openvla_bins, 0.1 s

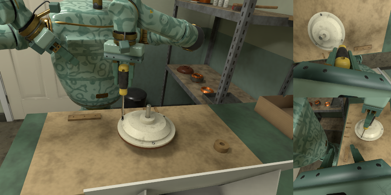R -239 -125 629, 52 48 71, 55 45 -70, 50. L -72 -51 622, -8 87 48, -99 -14 9, 33. Base. Camera 471, 9 -87 -48

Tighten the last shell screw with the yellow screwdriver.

128 128 128 128 128 128 117 128 128 128 125 166 149 54 128 128 128
